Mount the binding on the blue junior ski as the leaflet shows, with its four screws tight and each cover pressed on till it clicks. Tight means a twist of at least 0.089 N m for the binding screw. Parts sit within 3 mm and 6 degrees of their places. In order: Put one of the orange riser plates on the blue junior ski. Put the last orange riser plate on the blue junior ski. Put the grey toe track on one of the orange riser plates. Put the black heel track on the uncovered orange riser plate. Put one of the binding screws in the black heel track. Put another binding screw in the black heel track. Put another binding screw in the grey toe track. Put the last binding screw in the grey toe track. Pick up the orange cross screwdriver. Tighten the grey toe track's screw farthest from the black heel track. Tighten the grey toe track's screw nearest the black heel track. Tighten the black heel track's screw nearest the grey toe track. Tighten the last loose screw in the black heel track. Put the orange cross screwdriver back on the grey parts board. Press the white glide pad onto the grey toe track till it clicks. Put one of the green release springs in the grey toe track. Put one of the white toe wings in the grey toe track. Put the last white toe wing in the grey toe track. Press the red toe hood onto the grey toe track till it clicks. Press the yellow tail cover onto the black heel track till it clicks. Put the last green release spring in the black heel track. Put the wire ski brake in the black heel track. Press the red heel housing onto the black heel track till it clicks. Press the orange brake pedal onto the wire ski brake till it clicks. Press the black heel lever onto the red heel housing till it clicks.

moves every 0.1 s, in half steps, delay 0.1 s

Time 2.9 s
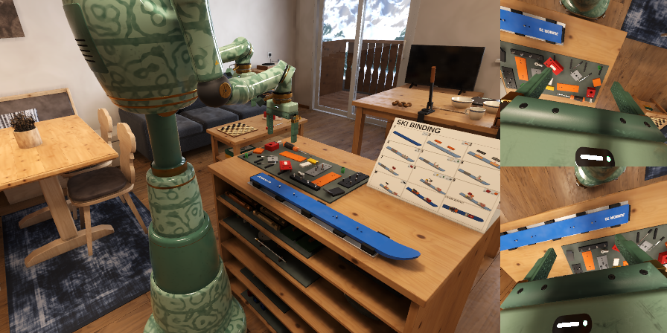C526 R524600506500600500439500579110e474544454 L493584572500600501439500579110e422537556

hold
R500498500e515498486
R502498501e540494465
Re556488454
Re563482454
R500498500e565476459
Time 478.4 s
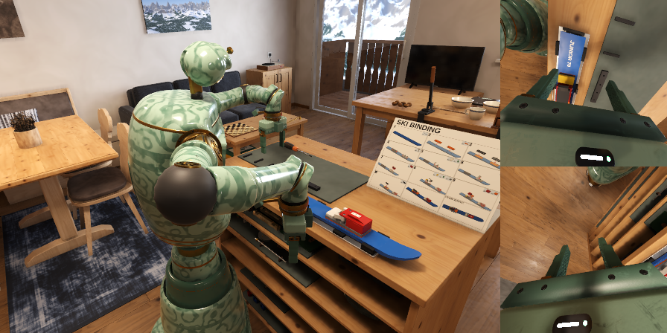C526 R519636397498600500504500600054e473559347 L520625539500600500579500561090e493581605

hold
hold
hold
hold
hold
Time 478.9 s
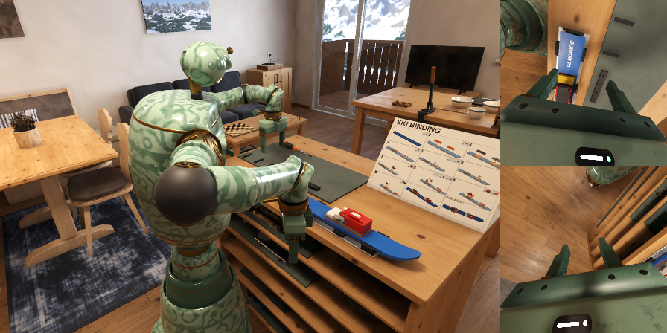C526 R519636397498600500504500600054e473559347 L520625539500600500579500561090e493581605

hold
hold
hold
hold
hold
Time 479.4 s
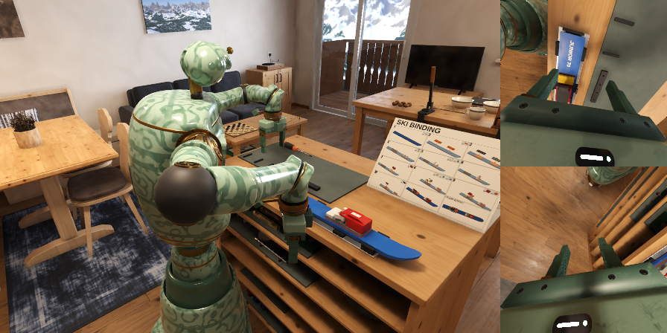C526 R519636397498600500504500600054e473559347 L520625539500600500579500561090e493581605

done
